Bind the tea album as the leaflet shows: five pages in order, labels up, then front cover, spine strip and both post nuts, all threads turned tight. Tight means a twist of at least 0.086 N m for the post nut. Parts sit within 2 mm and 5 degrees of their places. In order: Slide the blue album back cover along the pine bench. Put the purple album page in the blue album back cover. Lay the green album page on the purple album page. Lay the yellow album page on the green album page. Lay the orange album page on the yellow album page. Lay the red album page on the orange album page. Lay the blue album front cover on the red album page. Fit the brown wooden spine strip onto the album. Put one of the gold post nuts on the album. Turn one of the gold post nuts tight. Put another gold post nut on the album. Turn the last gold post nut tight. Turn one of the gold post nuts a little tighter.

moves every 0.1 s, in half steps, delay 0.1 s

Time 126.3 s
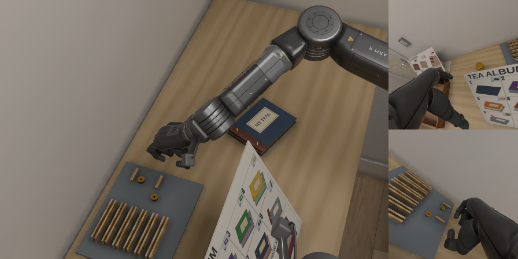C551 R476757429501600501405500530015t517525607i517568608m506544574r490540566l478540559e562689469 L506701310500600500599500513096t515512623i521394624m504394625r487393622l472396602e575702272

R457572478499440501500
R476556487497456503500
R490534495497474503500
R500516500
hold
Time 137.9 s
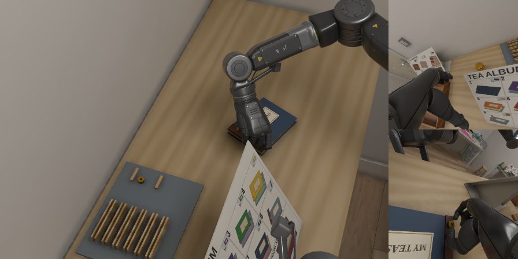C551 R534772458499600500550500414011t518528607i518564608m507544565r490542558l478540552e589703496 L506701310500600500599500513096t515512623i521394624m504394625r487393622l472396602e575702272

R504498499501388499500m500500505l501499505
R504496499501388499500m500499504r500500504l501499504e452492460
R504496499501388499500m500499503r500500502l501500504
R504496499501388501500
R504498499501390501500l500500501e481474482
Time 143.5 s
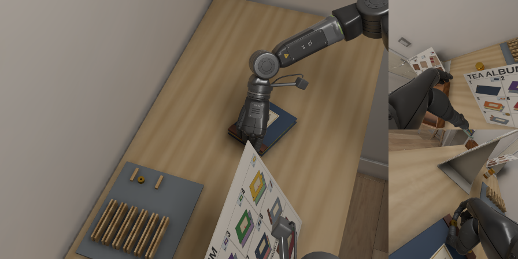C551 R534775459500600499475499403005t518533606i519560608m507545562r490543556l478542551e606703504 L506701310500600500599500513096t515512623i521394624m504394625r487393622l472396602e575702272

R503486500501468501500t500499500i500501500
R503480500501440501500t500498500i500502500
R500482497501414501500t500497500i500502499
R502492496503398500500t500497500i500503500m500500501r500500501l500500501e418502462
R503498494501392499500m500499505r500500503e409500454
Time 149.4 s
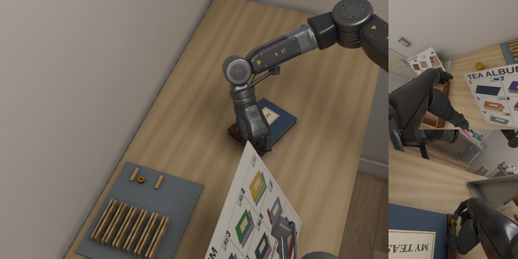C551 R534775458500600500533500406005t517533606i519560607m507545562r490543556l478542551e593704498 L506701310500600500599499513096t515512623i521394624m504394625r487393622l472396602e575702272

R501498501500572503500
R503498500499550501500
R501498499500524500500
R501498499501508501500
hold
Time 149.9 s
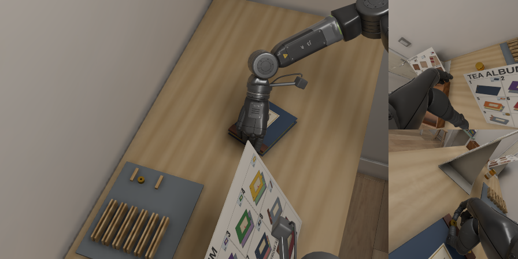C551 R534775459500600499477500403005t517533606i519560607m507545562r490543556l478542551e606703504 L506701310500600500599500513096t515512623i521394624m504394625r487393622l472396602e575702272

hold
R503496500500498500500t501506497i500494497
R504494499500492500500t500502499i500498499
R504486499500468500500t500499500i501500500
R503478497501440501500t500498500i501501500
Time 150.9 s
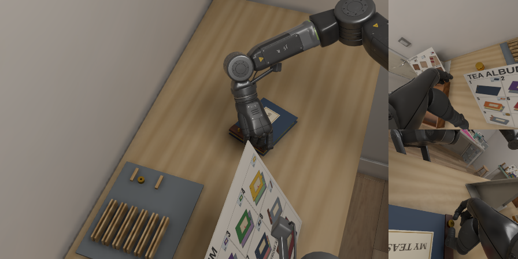C551 R534773458499600500552500414010t517529606i518564608m507544565r490542557l478542552e589703496 L506701310501600500599499513096t515512623i521394624m504394625r487393622l472396602e575702272

R506496497501390499500m499500506r500499506
R504496499503388500500r500499505l500500502
R504498499503388500500r500499503l500500502e461490468
R504498499503390500500r500500502
R504498499503390500500l501499502e479474481
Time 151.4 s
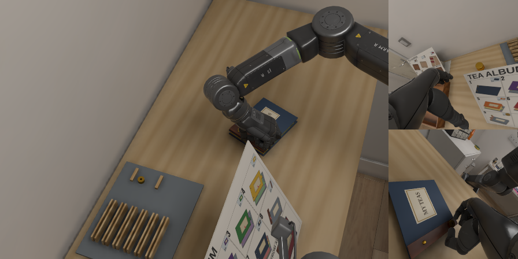C551 R535773458499600499600501497010t518529606i517565608m506543573r490540565l478540558e576703487 L506701310500600500599500513096t515512623i521394624m504394625r487393622l472396602e575702272

R503496500503390500500
R503496500503390500500e499478499
R503498500501390499500
R501498501500390500500
R501498501500392500500e533486529
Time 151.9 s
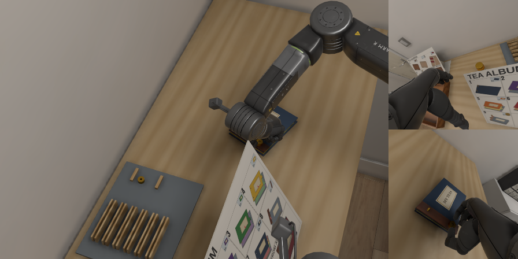C551 R535772459500600500556500583010t518529606i517565608m506543573r490540566l479539560e574698486 L506701310501600500599499513096t515512623i521394624m504394625r487393622l472396602e575703272

R504498502500390500500
R503498500501390501500
R500498500501392501500
R500504500501398501500
R500508500501412501500
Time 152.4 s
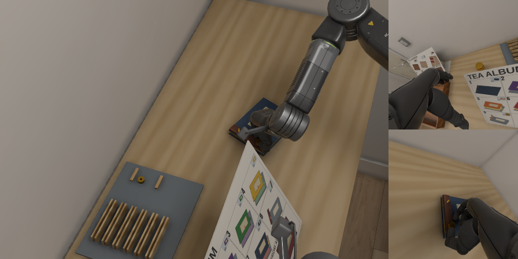C551 R535773459500600500461500592010t518529606i517565608m506543573r490540566l479539560e588697496 L506701310500600500599500513096t515512623i521394624m504394625r487393622l472396602e575703272

R501506501501444501500
hold
hold
hold
R501498499500500500500
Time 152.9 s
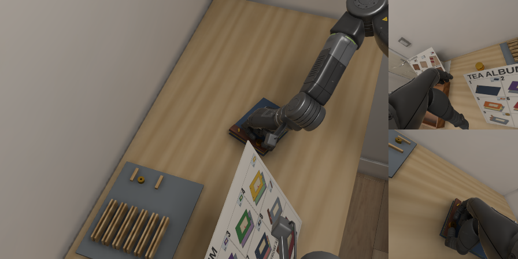C551 R535774459499600500427499568010t518529606i517565608m506543573r490540566l479539560e599699501 L506701310501600500599499513096t515512623i521394624m504394625r487393622l472396602e575703272

hold
hold
hold
R504498499
hold
R504498499
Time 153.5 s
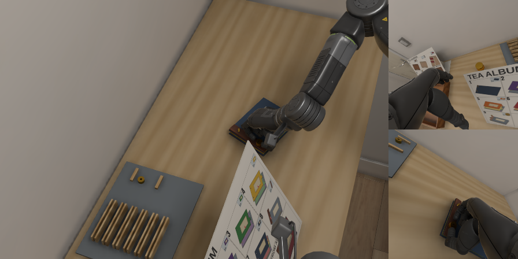C551 R535774459499600500427499568010t518529606i517565608m506543573r490540566l479539560e599699502 L506701310500600500599500513096t515512623i521394624m504394625r487393622l472396602e575703272

hold
R504498499
hold
R504498499
hold
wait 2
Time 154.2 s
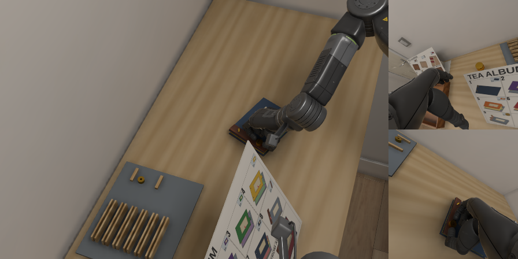C551 R536774459499600500427499568010t518529606i517565608m506543573r490540566l479539560e600699502 L506701310500600500599500513096t515512623i521394624m504394625r487393622l472396602e575703272

hold
hold
R502498496
hold
hold
R501496499
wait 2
R501500499t500505500i501495500
R501502499500502500500
R501502499500504500500i501495500
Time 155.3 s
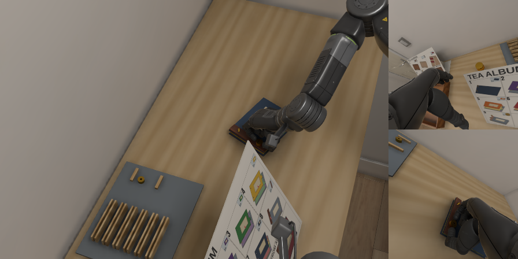C551 R536775459499600500427499568009t518530606i518564608m506543573r490540566l479539560e599699502 L506701310500600500599500513096t515512623i521394624m504394625r487393622l472396602e575703272

R501500499500508500500t500499499i500499499
R501498499500520500500t500502498i500496498m500500499r500500498l500500498
R503498497500534500500t501506497i501493496m501500497r500500497
R503500497500554500500t501508497i501492496r500500497l501500497
R503500497500574500500i501493497m500500497r500500497e432490460
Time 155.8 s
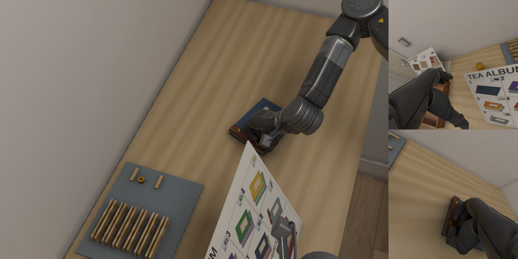C551 R535775459499600500437500578005t517532605i518561607m506543572r490540564l479539558e595699500 L506701310501600500599499513096t515512623i521394624m504394625r487393622l472396602e575703272

R503500497500592500500t501508497i501492497m500500497r500500497l501501497
R502500496500606500500m500500497r500500497
R502500496499612499500i502491496m500500497r500500497l500500498e440506457
R502500496499614499500t502508496m500500497r500500497l500500498
R502500496499614499500
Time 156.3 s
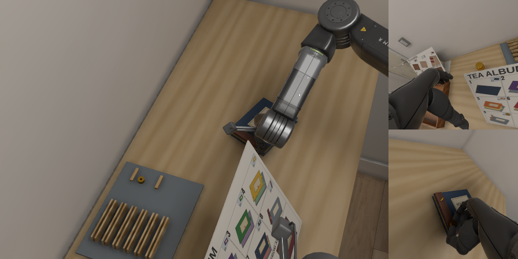C551 R536775459499600500516500599004t517533606i518561607m507543567r490540560l479540554e578698489 L506701310500600500599500513096t515512623i521394624m504394625r487393622l472396602e575702272

R500500497500612500500i501491496m500500497r500501498l500501498
R500500497500612500500
R500500497500614500500e497510494
R499500499497612500500m500502499r499501499l500501499
R499500499499612501500
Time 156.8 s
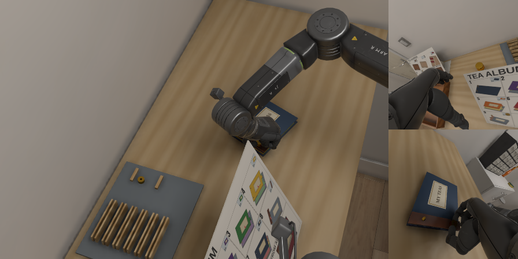C551 R535775458500600501593500538004t518533606i518560607m507543563r491541557l479541552e573702484 L506701310501600500599499513096t515512623i521394624m504394625r487393622l472396602e575702272

R499500499499612501500
R497500500499612501500r500501499
R499500501499612501500
R499500501500612500500e561496544
R499498501500612500500
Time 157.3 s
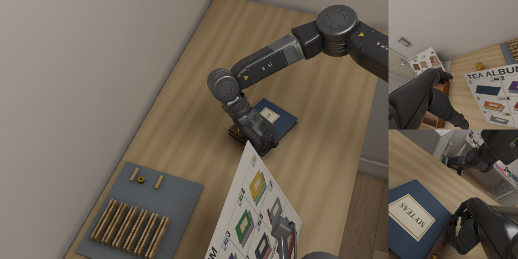C551 R535775458500600500581500441005t518533606i518561607m507545563r490542556l478542551e581705491 L506701310500600500599500513096t515512623i521394624m504394625r487393622l472396602e575702272

R499498501499612501500
R500498503500604503500
R500498503500594503500
R501498501500570503500
R501498501499548501500
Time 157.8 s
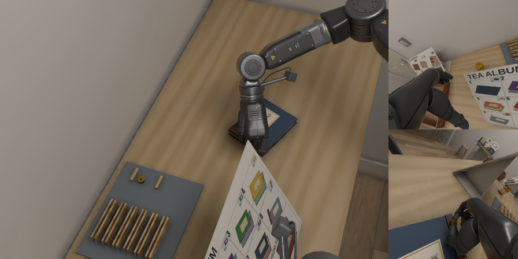C551 R534775458501600500499500400005t518533606i518561607m507545563r490542556l478542551e600703502 L506701310500600500599500513096t515512623i521394624m504394625r487393622l472396602e575702272

R500498500499524501500
Rt500505498i501494497r500501500
R501498499t500502499i501496498
hold
hold
R507496499t500501499i500498499
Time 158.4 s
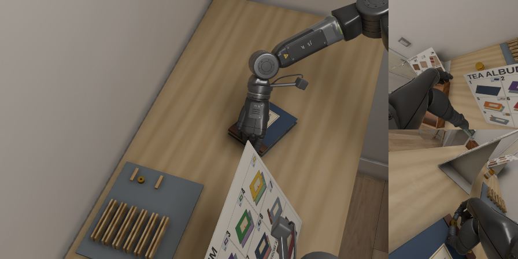C551 R534775458500600499476499403005t518533606i518561607m507545563r490543556l478542551e606703504 L506701310500600500599499513096t515512623i521394624m504394625r487393622l472396602e575702272

R510494499503492500500t500501500i499500500
R507486499503468500500t500499500i500501500
R503480497500440500500t500498501i500501500
R502484496500414500500t500497501i500502499
R503492494500398500500t500497500i500503500m500499502r500499502l500499501e415500462
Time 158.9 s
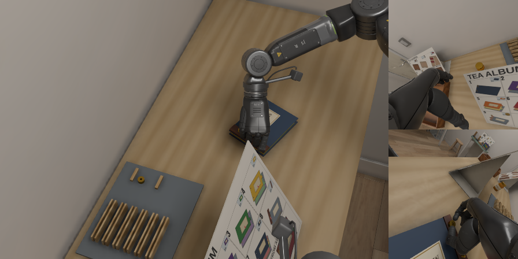C551 R535773459500600500506500400007t518532606i518562608m507545563r490543556l478542551e602703503 L506701310500600500599500513096t515512623i521394624m504394625r487393622l472396602e575702272

R503496494500392500500m500499506r500498503e411498455
R502496496501390499500m500498507r500497504l500498505
R506498497503390500500m500499507r500499506l500499504
R506498497503390500500m500500505
R504498499501388499500m500500504r500499503l501499503
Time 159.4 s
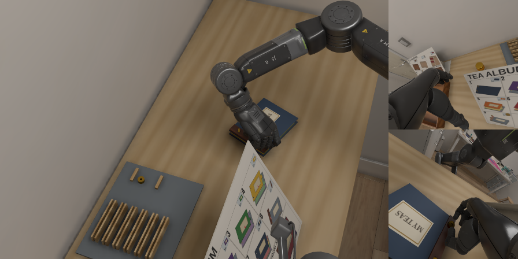C551 R535773458499600499586501449010t518529606i518565608m507543571r490540562l478540556e583703492 L506701310501600500599499513096t515512623i521394624m504394625r487393622l472396602e575702272

R504498499501388499500r500500502l501499503e459490465
R504498499503388500500r500500502
R503496500501390501500l500500502e481478482
R503498500503390500500r500500501e486472488
R503496500503390500500
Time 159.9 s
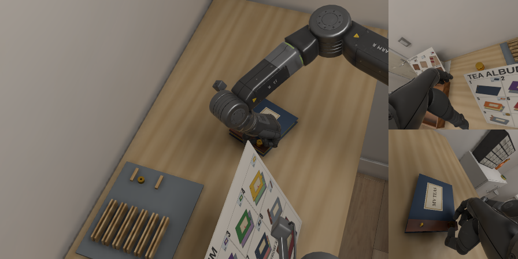C551 R536773458500600499589501545010t518529606i518565608m507543574r490540566l479539559e574701485 L506701310500600500599499513096t515512623i521394624m504394625r487393622l472396602e575702272

R503498500501390501500
R501496501500390500500
R503498500500390500500e532486525
R503498500500392500500
R501498501501390501500
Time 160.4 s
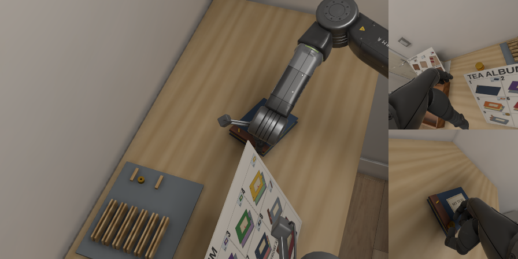C551 R536772459500600499510501599010t518529606i518565608m507543574r490540566l478539560e578696489 L506700310500600500599500513096t515512623i521394624m504394625r487393622l472396602e575702272

R501500501501392501500
R500504500501398501500
R500510500501410501500
R501506501501444501500
hold
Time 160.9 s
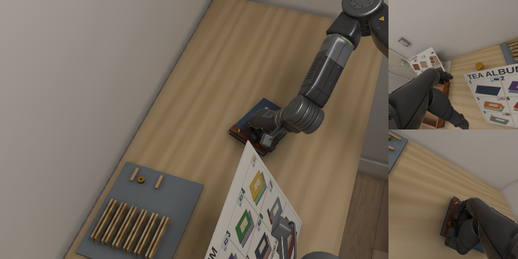C551 R536774459500600500429500571010t518529606i518565608m507543574r490540566l478539560e596698500 L506701310500600500599499513096t515512623i521394624m504394625r487393622l472396602e576702272

hold
hold
hold
hold
hold
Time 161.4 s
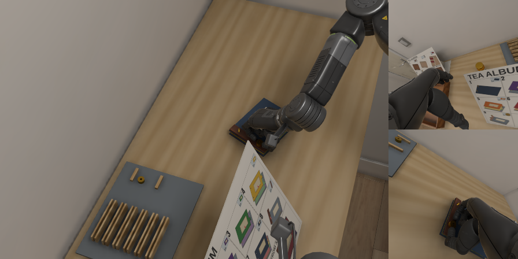C551 R535774459500600500427499568010t518529606i518565608m507543574r490540566l478539560e599698501 L506701310501600500599499513096t515512623i521394624m504394625r487393622l472396602e576702272

R503498500
hold
hold
R501498499
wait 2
R503500497t499505500i500495500
R502502496
R502502496499504501500t500502500i500495500
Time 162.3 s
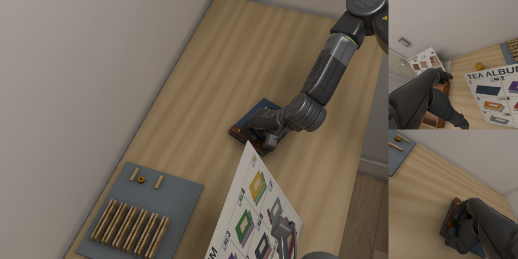C551 R536775459500600500427499568007t517531606i518562608m507543574r490540566l478539560e599698501 L506701310500600500599500513096t515512623i521394624m504394625r487393622l472396602e576702272

R501500499499508501500t500498500i500499500
R501500499500520500500t501502499i501496498m500500499r500500499l501501499
R503500497501534499500t501507497i501493496m500500497r500500497l501500497
R503498497500554500500t501509496i501492495l501500497
R503498497500574500500m500500497r500500497
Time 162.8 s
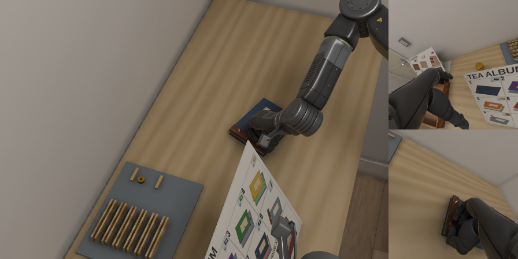C551 R536775459499600500441500581005t517532606i518560607m507543572r490540564l479539558e594698499 L506701310500600500599500513096t515512623i521394624m504394625r487393622l472396602e576702272

R502498496499592499500t502509497i502492497m500500497r500500497l501500497
R502500496499606499500m500500497r500500497
R502500496500612500500m500500497r500500497l500500498
R500500497500614500500i501491496m500500497r500500497l500500498e452510460
R500500497499612499500
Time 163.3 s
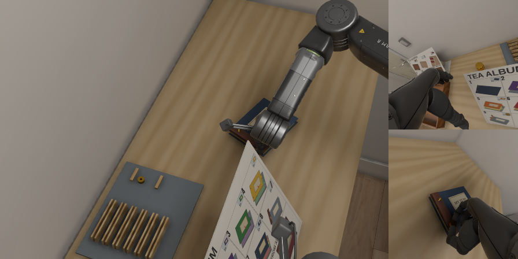C551 R536775458499600500526500597004t517533606i519560607m507543567r491540560l479539554e578699489 L506701310500600500599500513096t515512623i521394624m504394625r487393622l472396602e576702272

R499498499499614499500t502508496m500500497r500501498l500501498
R499500499499612499500
R499500499499612501500
R499500499499612501500m500501499r499501499l500501499e505508506
R499498499499614501500
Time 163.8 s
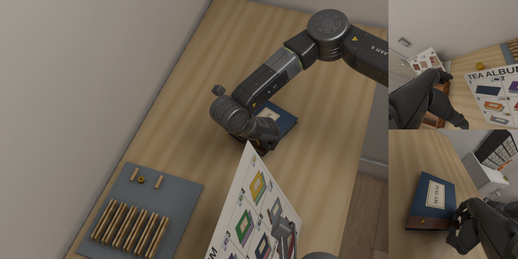C551 R535775458499600500596501529004t517533606i519560608m507543564r491541557l479540552e573703484 L506701310500600500599500513096t515512623i521394624m504394625r487393622l472396602e575702272

R499498501497614500500
R499498501497612500500m500501499r500502499l500501500
R499498501499612501500
R499498501499612501500
R499498501499614501500
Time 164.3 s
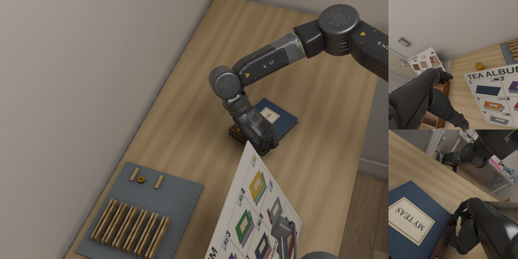C551 R535775458500600500575500433005t517533606i519560608m507545563r490543556l478542551e581705491 L506701310500600500599500513096t515512623i521394624m504394625r487393622l472396602e575702272

R500498503499612501500
R500498503500604503500
R500498503499594501500
R500498500499572501500
R500498500499550501500
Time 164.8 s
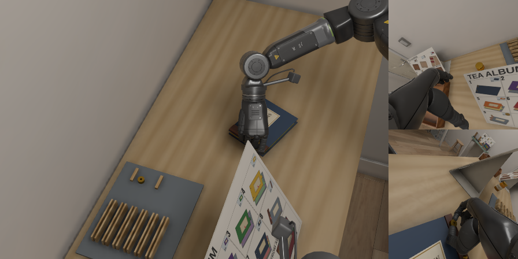C551 R534775458500600499492499400005t518533606i519560608m507545563r490543556l478542551e601704502 L506701310500600500599500513096t515512623i521394624m504394625r487393622l472396602e575702272

R500498500501526501500
hold
hold
hold
R504496499500498500500t501504498i501495498
R509492497500492500500t499500500i500499500
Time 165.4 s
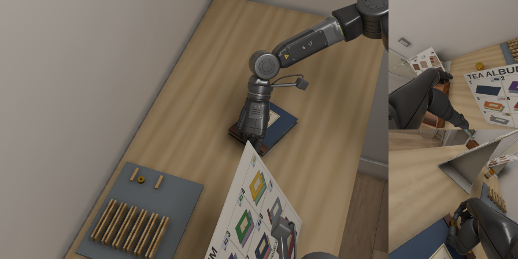C551 R534775458500600500476500403005t518533606i519560608m507545563r490543556l478542551e606703504 L506701310501600500599499513096t515512623i521394624m504394625r487393622l472396602e575702272

R509486497500468500500t500499500i500501500
R504480496501440501500t500498500i500502499e452496484
R502482496501414501500t500497501i500502499
R502490496501398501500t500497500i499503500m500499502r500499502l500499501
R504498496501390499500m500499506r500498504l501498503
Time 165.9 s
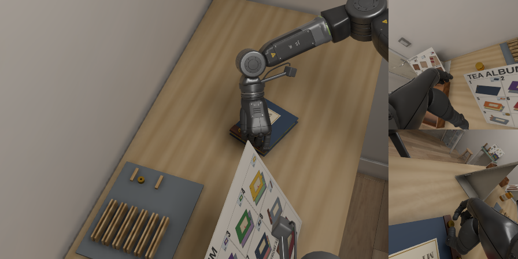C551 R535772458499600500524500403009t517530607i519563607m507545563r490543556l478542551e599703501 L506701310500600500599500513096t515512623i521394624m504394625r487393622l472396602e575702272

R504498496501388499500i499502500r500497505l501498505
R504498496501388499500m500500506r500499506l501499505
R506498497503388500500m500500506l500500503e439496456
R504498499503390500500r500501503l500500502
R504498499503390500500r500500502l500500502
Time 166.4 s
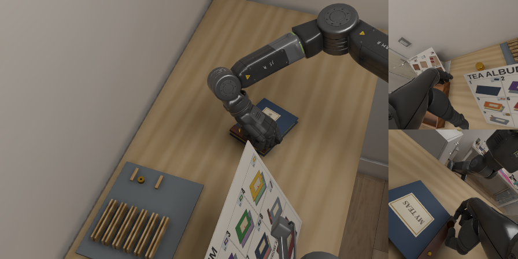C551 R535773458499600499595501467011t517529606i517565608m507544572r490541564l479540557e580704490 L506701310500600500599500513096t515512623i521394624m504394625r487393622l472396602e575702272

R504500499503388500500
R504498499503390500500r500499501e479472481
R503498500503390500500l500500501
R503496500503388500500m500500501r500500501
R504498502503390500500e510486510
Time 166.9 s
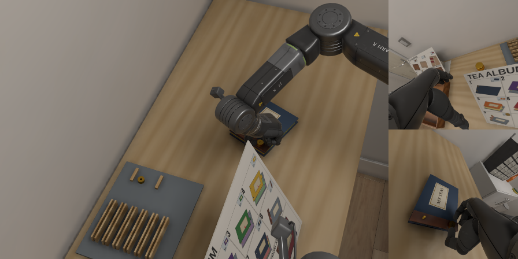C551 R536773458499600499579501562011t517529606i517565608m507544574r490540566l478539559e574699485 L506701310500600500599500513096t515512623i521394624m504394625r487393622l472396602e575702272

R504498502503390500500
R503498500500392500500
R500496500500392500500
R501498501501390501500
R501500501501392501500
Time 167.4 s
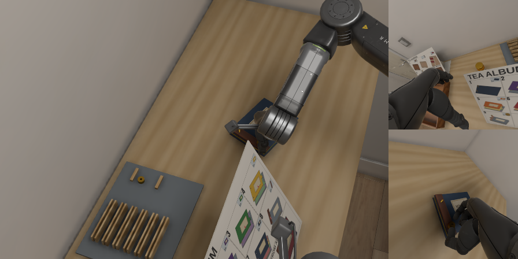C551 R536773459500600499480500598011t517529606i517565608m507544574r490540566l478539560e584697493 L506701310500600500599499513096t515512623i521394624m504394625r487393622l472396602e575703272

R503504500501398501500
R500508500501410501500
R500506500501446501500
R501502499500480500500
R501500499
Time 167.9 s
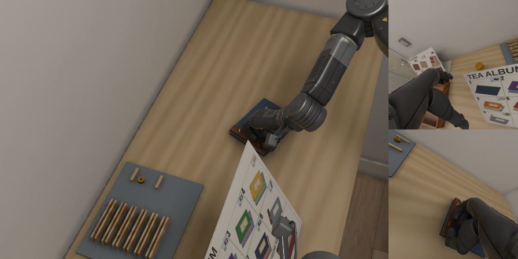C551 R536774459499600500427499568011t517529606i517565608m507544574r490540566l478539560e599700501 L506701310500600500599500513096t515512623i521394624m504394625r487393622l472396602e575703272

hold
hold
R503500500t500505500i500495500
R506504500500502503500
R503502500500504503500i501495500
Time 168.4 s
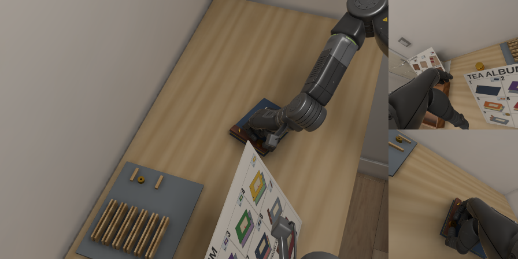C551 R536775459500600500427500568007t517531606i518563608m507544574r490540566l478539560e600700502 L506701310500600500599500513096t515512623i521394624m504394625r487393622l472396602e575703272

R503500500500508500500t500498500i500499500
R501498499500520500500t500501499i500496498m500500499r500500499l501500499e474492487
R501500499500534500500t501506497i501493496m500500497r500500497l501500497
R503500497500556500500t501508496i502492495
R503500497499574499500i501493497m500500497r500500497l500500497
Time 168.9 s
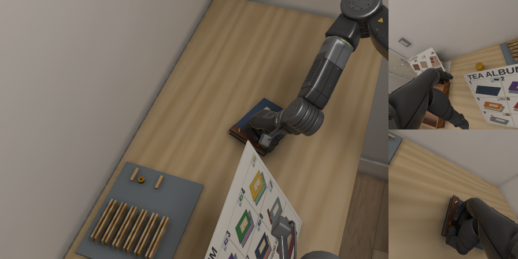C551 R536775459499600500441499581005t517532606i518560607m507544572r490540564l479539558e595699500 L506701310500600500599500513096t515512623i521394624m504394625r487393622l472396602e575702272

R502498496499594499500t501509497i501492497m500500497r500500497e426498454
R500498497500604500500m500500497r500500497l500500498
R500500497500612500500m500500497r500500497l501501498e438504454
R502500496499614499500m500500497r500500497l501501498
R500500497499614499500
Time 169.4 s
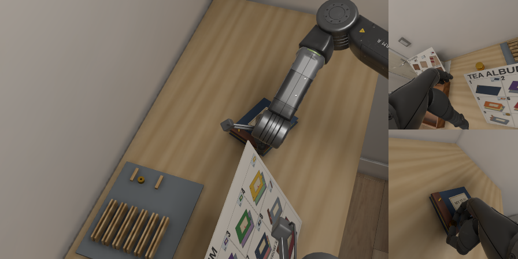C551 R536775459498600500526500597004t517533606i518560607m507544568r490540560l479540554e579699489 L506701310500600500599500513096t515512623i521394624m504394625r487393622l472396602e575702272

R500500497497612500500m500500497r500501498l500500498
R500500497497612500500e489510488
R499500499497612500500
R499500499497614500500m500501498r499501499l500501499
R499500499499614501500
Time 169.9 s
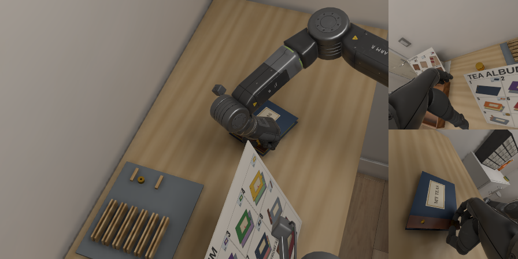C551 R535775458499600500598501518004t517533606i518560607m507544564r490541557l479541552e574703485 L506701310500600500599500513096t515512623i521394624m504394625r487393622l472396602e575702272

R499500501499612501500
R499500501499614501500r500501499l500501499
R499500501499614501500e551500540
R499500501499614501500
R499498501497614503500
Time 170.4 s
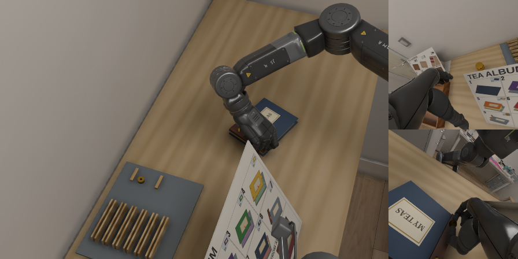C551 R535775458499600501574501433005t517533606i518560607m507545563r490542556l478542551e582704491 L506701310500600500599500513096t515512623i521394624m504394625r487393622l472396602e575702272

R499498501497612503500
R500498503499604501500
R500498503499594501500
R500498500499570501500
R500498500499548501500
